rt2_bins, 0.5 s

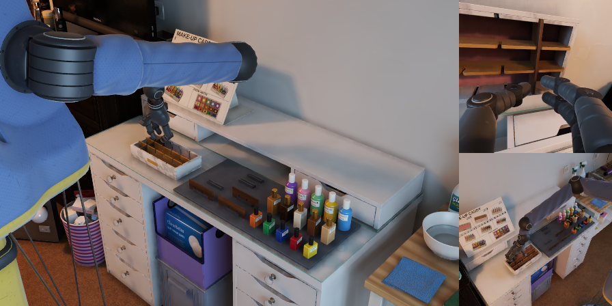R 797 157 76, 29 22 -93, 13 95 27, 16, tips 0 -19 176, 15 18 178, -15 22 178. Base. Camera -639 -1132 1136, 71 48 -51, 55 -83 -1

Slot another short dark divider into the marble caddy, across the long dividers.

0 124 118 156 125 134 164 231 128 128 128 128 128 128 128 125 128 128 128 128
